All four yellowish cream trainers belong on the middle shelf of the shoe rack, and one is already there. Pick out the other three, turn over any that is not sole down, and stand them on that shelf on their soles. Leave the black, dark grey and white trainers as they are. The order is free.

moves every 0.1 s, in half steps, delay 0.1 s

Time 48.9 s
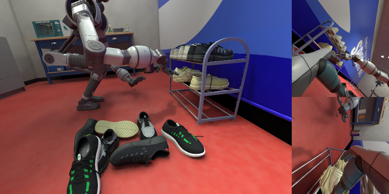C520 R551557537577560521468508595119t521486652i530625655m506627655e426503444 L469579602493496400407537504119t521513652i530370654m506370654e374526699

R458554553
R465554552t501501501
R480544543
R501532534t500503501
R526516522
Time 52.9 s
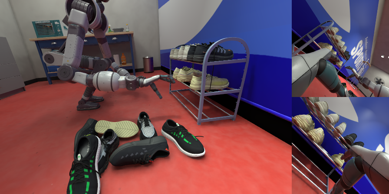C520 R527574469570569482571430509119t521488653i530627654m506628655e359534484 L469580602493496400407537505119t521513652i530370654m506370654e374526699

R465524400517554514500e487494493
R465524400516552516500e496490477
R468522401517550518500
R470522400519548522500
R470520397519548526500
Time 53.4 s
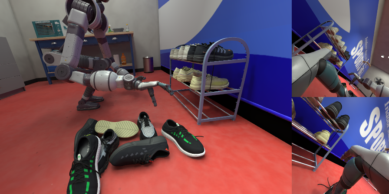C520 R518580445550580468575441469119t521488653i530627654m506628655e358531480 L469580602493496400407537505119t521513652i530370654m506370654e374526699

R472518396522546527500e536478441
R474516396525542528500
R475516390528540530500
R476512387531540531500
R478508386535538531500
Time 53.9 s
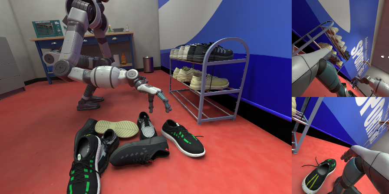C520 R509586414514596478564474428119t521489653i530627654m506628655e370524462 L469580602493496400407537505119t521513652i530370654m506370654e374526699

R480506383539536529500e577460432
R484502381544534526500
R486498384548532524500
R489494398545526519500
R492494415537522514500
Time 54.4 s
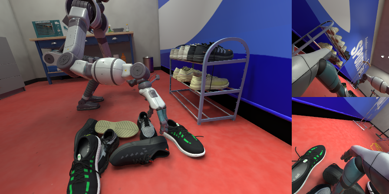C520 R503587387491598517542519411119t521489653i530627654m506628655e392513446 L469580602493496400407537505119t521513652i530370654m506370654e374526699

R493496438525516509500
R496496461515510506500
R496498481506504503500
hold
hold
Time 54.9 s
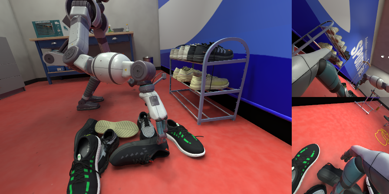C520 R502586378488594532533534412119t521489653i530627654m506628655e401508442 L469580602493496400407537505119t521513652i530370654m506370654e374526699

hold
R501512502
R499526503
R498548505
R497564506
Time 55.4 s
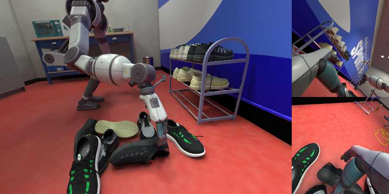C520 R502590378488594531533534412119t521489653i530627654m506628655e402509443 L469580602493496400407537505119t521513652i530370654m506370654e374526699

R496576509
R496576509
R494570515
R492556518
R490534526
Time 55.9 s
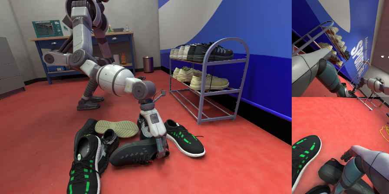C520 R500609382488594532533534412119t521489653i530627654m506628655e407514449 L469580602493496400407537505119t521513652i530370654m506370654e374526699

R487516530
R487496530
R488486532
R490480531
R489478529
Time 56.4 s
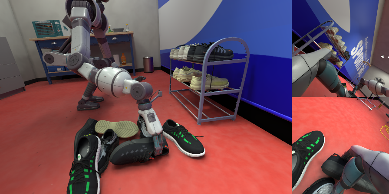C520 R497609390488594531533533412119t521489653i530628654m506628655e398517451 L469580602493496400407537504119t521513652i530370654m506370654e374526699

R489478529
R489480534
R488484536
R486488537i501498501
R486492537503500501500
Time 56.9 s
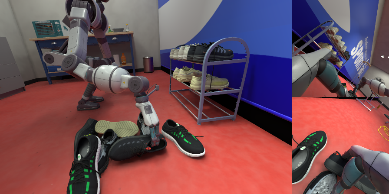C520 R494603398489595530533532411119t521489653i529629654m506628655e389519453 L469580602493496400407537505119t521513652i530370654m506370654e374526699

R487494535
R491496528i500496501
R493500520
R496502509i500496501
R502504499i500495502
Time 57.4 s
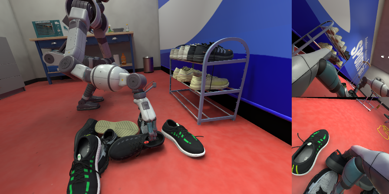C520 R492602403489595531533532411119t521489653i530629653m506628655e384520454 L469580602493496400407537505119t521513652i530370654m506370654e374526699

R503504494
R503504494
R503504496
Ri500496501
Ri500497501
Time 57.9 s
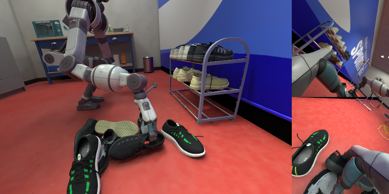C520 R493602402489594531533533412118t521489653i530626655m506628655e386520454 L469580602493496400407537505119t521513652i530370654m506370654e374526699

hold
hold
R500502496i500498501
R502502492
R503500489
R505500488i500501500
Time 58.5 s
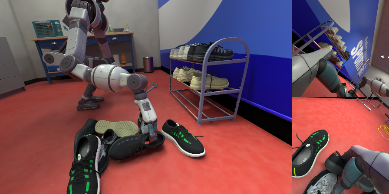C520 R493602401488594531533534412117t521489653i530624655m506628655e387519453 L469580602493496400407537505119t521513652i530370654m506370654e374526699

Ri500503499
R503498496
Ri500502499
hold
Ri500501500
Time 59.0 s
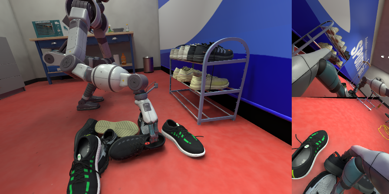C520 R494602400488594532533534412118t521489653i530626654m506628655e388519453 L469580602493496400407537505119t521513652i530370654m506370654e374526699

R502496495
R503492489
R506480483
R509470479
R507454476500502500500
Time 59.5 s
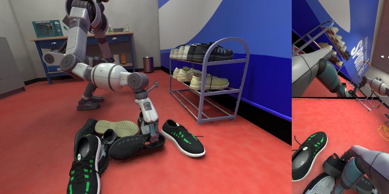C520 R495598396488594531533534412119t521489653i530627654m506628655e389517451 L469580602493496400407537505119t521513652i530370654m506370654e374526699

R499442478498504501500
R482436487491510500500
R463440503488516500500
R436454520485526497500
R416468531482536492500e397522541
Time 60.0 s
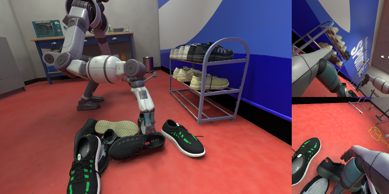C520 R490584394492596526525528407119t521489653i530627654m506628655e384516449 L469580602493496400407537504119t521513652i530370654m506370654e374526699

R398488543483542482500
R389500548487544473500
R384512551493544467500
R386518550497540463500
R383522549503532460500e374514636
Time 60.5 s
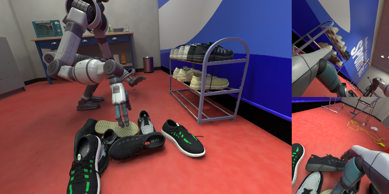C520 R465582404521597513492515401119t521489653i530627654m506628655e354525470 L469580602493496400407537505119t521513652i530370654m506370654e374526699

R382522547507526459500e360474598
R384520542511522462500e351432549
R383516537516516466500e351406521
R383514533521510472500e372404516
R388508528523506476500e391408517
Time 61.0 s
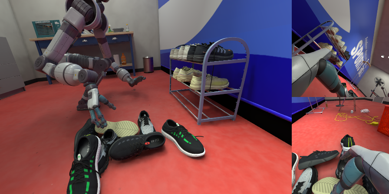C520 R436586415553584513479528406119t521489653i530627654m506628655e318516491 L469580602493496400407537505119t521513652i530370654m506370654e374526699

R400504521522502481500e406398491
R416502517517500486500e420386460
R440502511513498490500e447402450
R461502508510498494500e470432459
R481500504e487462473
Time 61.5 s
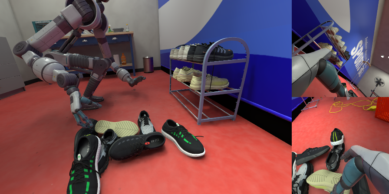C520 R415586421564573525483545412119t521489653i530627654m506628655e295488486 L469580602493496400407537505119t521513652i530370654m506370654e374526699

Re494484490
hold
R500500500
R500502500t500503501i500499500m500499500
R501506502t500506501i500496500m500495500
R505514504i500496500m500492500
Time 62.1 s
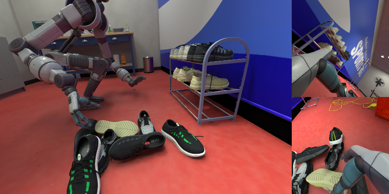C520 R414587421564573526483546413114t521492653i530625655m506626655e294486484 L469580602493496400407537505119t521513652i530370654m506370654e374526699

R508524510t500504500i500495500m500496500
R512536514498500501500t500503500i500495500m500495500
R517548518t500501500i500498500m500500499
R521556521t500506501i500496501m500497500e524536505
R521558521498502501500t500500499i500499500m500499500e524528494
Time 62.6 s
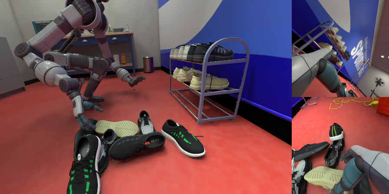C520 R418597425564573525483545412102t521497654i530619655m506620654e299494487 L469580602493496400407537505119t521513652i530370654m506370654e374526699

R521560521t500501500e528534501
R521560521498500501500t500509501i500494500m500496500
R521558521498500501500t500500499i500501500m500499500e527538512
R518550520t500498499i500502500e523526501
R515540515498500501500e521522500
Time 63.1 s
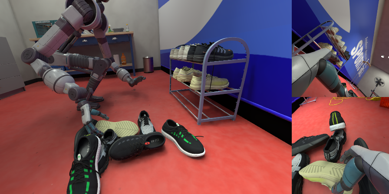C520 R423612430563574524483544412096t521500653i530617655m506617654e306503488 L469580602493496400407537505119t521513652i530370654m506370654e374526699

R509530511e516520505
R505520509
R500510504
Rm499501500
hold
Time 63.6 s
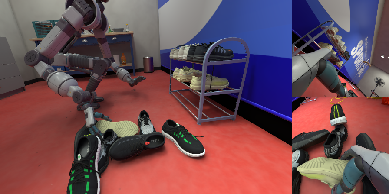C520 R425616432563574524483543411099t521498653i530618655m506618654e308506489 L469580602493496400407537505119t521513652i530370654m506370654e374526699

hold
Rt500505500i500498500m499496500
Rt500506500i500497500m499495500
Rt500506500i500497500m500495500
Rt500506500i500497500m500495500
Rt500505500i500497500m500495500
Rt500505500i500497500m499495500
